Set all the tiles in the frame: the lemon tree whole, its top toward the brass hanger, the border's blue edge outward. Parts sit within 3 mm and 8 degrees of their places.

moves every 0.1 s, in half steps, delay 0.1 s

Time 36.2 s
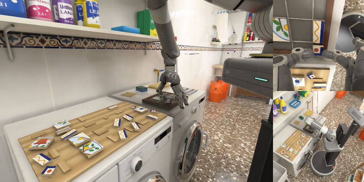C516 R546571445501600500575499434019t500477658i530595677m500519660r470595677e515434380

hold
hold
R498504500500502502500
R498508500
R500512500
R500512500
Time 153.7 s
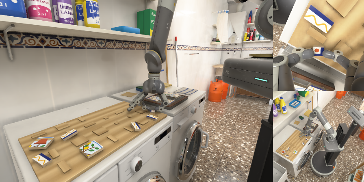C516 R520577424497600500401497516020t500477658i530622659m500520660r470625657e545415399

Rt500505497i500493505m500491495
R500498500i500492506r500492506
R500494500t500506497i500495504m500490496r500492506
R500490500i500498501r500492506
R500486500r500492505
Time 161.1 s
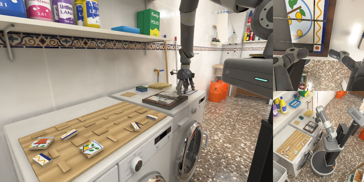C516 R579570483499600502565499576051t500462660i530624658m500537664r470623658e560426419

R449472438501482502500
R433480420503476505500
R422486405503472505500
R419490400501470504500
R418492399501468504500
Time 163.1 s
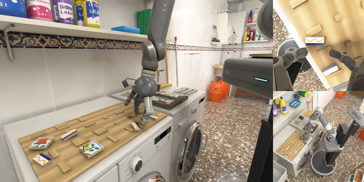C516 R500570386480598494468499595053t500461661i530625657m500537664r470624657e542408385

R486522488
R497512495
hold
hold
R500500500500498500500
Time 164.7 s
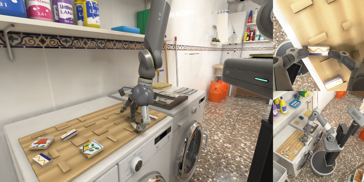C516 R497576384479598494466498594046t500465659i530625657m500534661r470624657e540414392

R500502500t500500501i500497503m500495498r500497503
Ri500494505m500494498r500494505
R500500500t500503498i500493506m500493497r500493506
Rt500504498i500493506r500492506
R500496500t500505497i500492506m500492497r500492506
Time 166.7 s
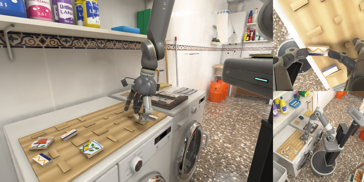C516 R501567389480598496471498596047t500463659i530595676m500533660r470594677e545405383

R573488588499530494500
R574490592499530494500
R575492590500530492500
R576494593502532492500
R576496593501532494500
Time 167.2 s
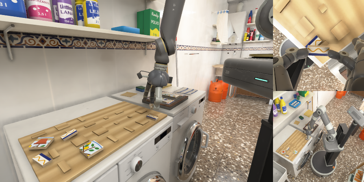C516 R521564412485599501498499600047t500463659i530594676m500533660r470594676e553402387

R576500593499530494500
R574500592500530492500
R575502590500532492500
R575502590499532494500
R576504593498530493500
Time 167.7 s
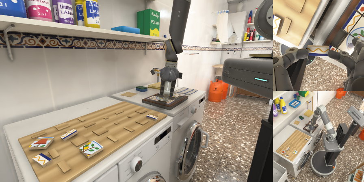C516 R541563438491600504528499596047t500463659i530594676m500533660r470594676e555405394

R576506595498530493500
R574508592498532493500
R575510590498530493500
R567510580499526496500
R556510567499522496500
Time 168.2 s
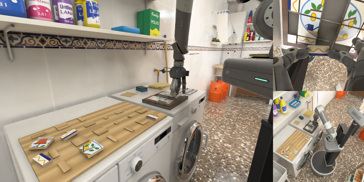C516 R564566466498600501557500582047t500463659i530595676m500533660r470594676e555417409

R540508549501518496500
R525510533500512498500
R514514518
R508520508
R503518503
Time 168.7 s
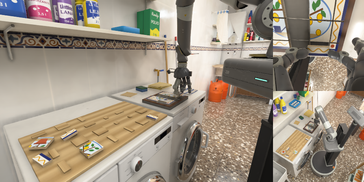C516 R573569476500600500566500575047t500463659i530595676m500533660r470594676e555423415

R500514500500502500500
R500506500502502500500
hold
hold
hold
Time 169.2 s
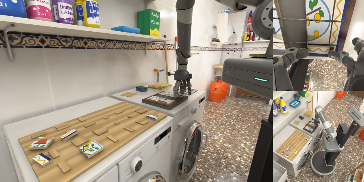C516 R573572476500600501567499574047t500463659i530595676m500533660r470594676e556425416

R498504500
R498508500
R500512498500498498500
R500512498
R498510500500500500500
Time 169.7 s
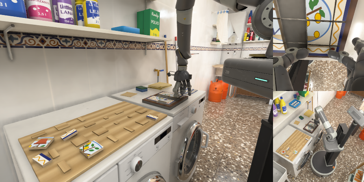C516 R573573476500600502566499575047t500463659i530595676m500533660r470594676e555426417

R500508500
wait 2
Rt500505498m500492497
Rt500502499m500497499
R500500500t500499501m500501500
R500494500t500498504m500502502
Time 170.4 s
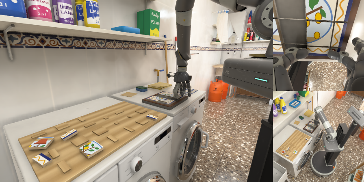C516 R573575476501600502566498575047t500463659i530595676m500533659r470594676e555427418

R499484498t500497505m500503503
R494474490t500499502i500510495m500504504r500510495
R484470482i500517491r500517491
R466470463t500500499i500517491r500517491
R450474443i500516489m500500501r500516489
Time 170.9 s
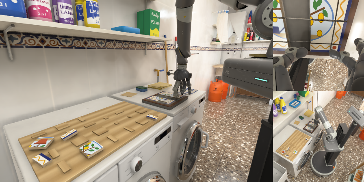C516 R570569473500600502566498575053t500461662i530606670m500537663r470606671e553421412

R432480424i500514490r500514489
R419488410i500511491r500511491
R415492403r500508494
R415492403i500502498
R417494403i500505496
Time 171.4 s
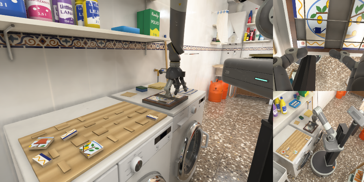C516 R552565453500600502566498575053t500461662i530621660m500537664r470623658e545413397

R416494405i500505496
R414496405
R415496403
R415498403
R416498405
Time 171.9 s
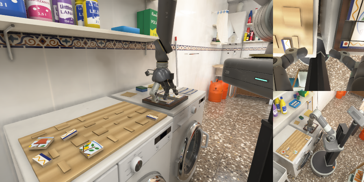C516 R529563426501600502566498575053t500461662i530624658m500537664r470625657e535409376

R416500405498500501500
R417500403
R417502403
R415504403
R416504405
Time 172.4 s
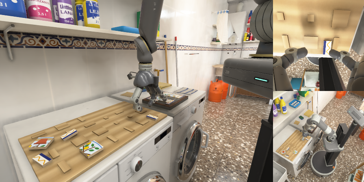C516 R506563400500600501567499574053t500461662i530623658m500537664r470625657e528409353

R416504405
R416506405
R415508403
R415508403
R418508406
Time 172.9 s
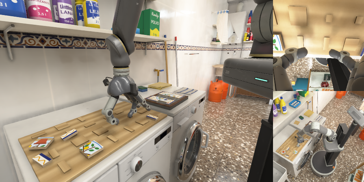C516 R483565373501600501567499574053t500461662i530623658m500537664r470625657e523416331

R426510416
R437512429
R453518447498500501500
R466522463
R479522476
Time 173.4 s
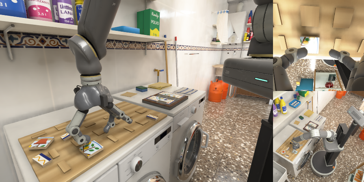C516 R464568352501600501567499574053t500461662i530623658m500537664r470625657e519425317

R489518487
R495510495
hold
hold
hold
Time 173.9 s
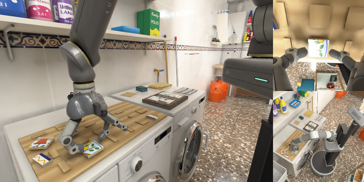C516 R461572348500600501567499575053t500461662i530623658m500537664r470625657e517429315

R500504500
R500510500
R500514500500500498500
R500512500t500503497m500496496
R500508500t500505496m500495496
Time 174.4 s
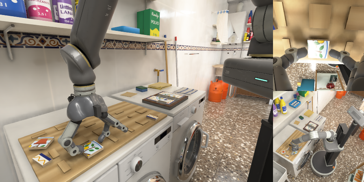C516 R461574348501600501567499575053t500461662i530623658m500537664r470625657e516430315

R500506500
Rm500497499
R500502500t500498502m500498499
Rt500500503i500500499m500494498r500499501
Rt500502502i500496503m500493497r500495504
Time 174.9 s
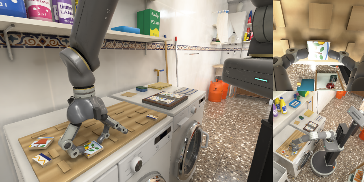C516 R461576348501600501567499575047t500463658i530623658m500533660r470625657e516431315

R500500500t500502500i500495504m500494498r500494505
R500500500t500503499r500495505
R500498500i500501499r500494505
R500492500r500495503
R500486500i500502498m500494498r500498502
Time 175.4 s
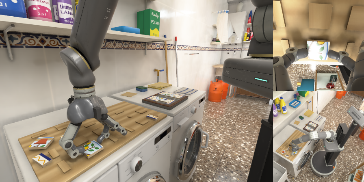C516 R461575348501600501567499575046t500463660i530614666m500532660r470617664e516431315

R500480500t500504498i500502499m500493498r500500499
R500478500t500505498i500501499m500492498r500502499
R500478500i500501499m500491498r500501500
R500486500t500506497i500498501m500490497r500500499
Rt500507497i500494504r500498501
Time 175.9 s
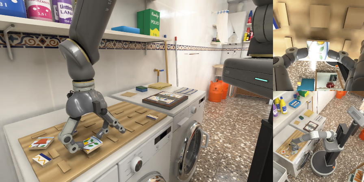C516 R461570348501600501567499575046t500463660i530613667m500532660r470613667e518428315

Ri500492505m500489496r500497502
Ri500492505
R501498502
R507490512500496500500i500495503r500502498
R516484527500492500500
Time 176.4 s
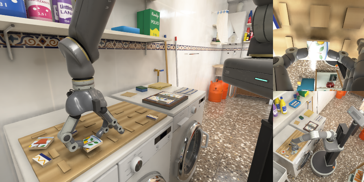C516 R461569348501600501566499575046t500463660i530604672m500532661r470606672e519427315

R531482551500484500500
R544482571500476500500
R556484592498470500500
R565488604498466500500
R567492611500464500500
